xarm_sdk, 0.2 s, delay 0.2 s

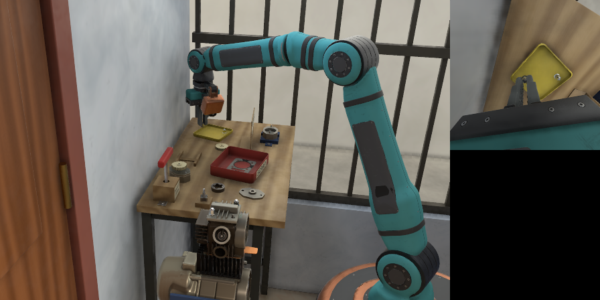R 665 -519 50, 0 0 -100, -89 -45 0, 9. Base. Camera 590 1138 712, 0 -91 -42, -100 -1 3
arm.set_servo_cartesian([665.2, -519.5, 50.1, -179.9, 0.1, -63.4])
arm.set_gripper_position(70)
base.move(0.0, 0.0, 0.0)

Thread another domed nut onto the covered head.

arm.set_servo_cartesian([665.5, -516.7, 86.6, -179.9, 0.2, -62.9])
arm.set_gripper_position(1)
